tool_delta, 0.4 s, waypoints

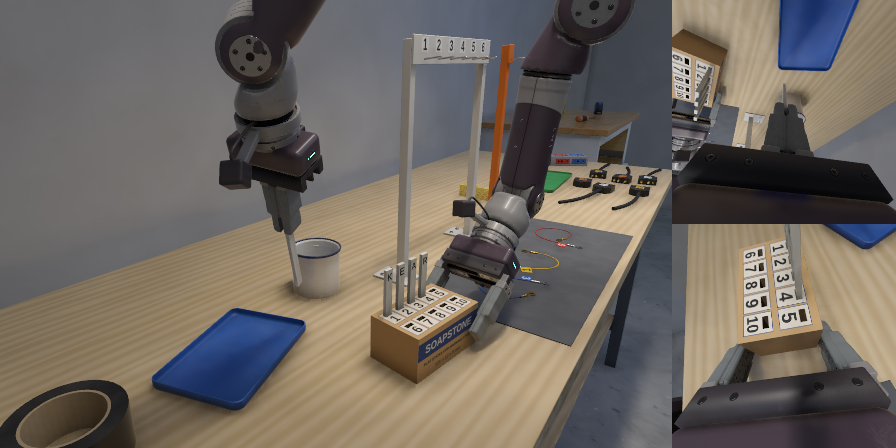R 158 342 579, -56 65 -52, -67 2 74, 82. L -65 182 551, 5 92 39, -89 -13 44, 4. Camera 370, -1 32 95, 100 2 0

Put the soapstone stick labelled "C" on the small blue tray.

R500500500500500500494 L552521557492491491496
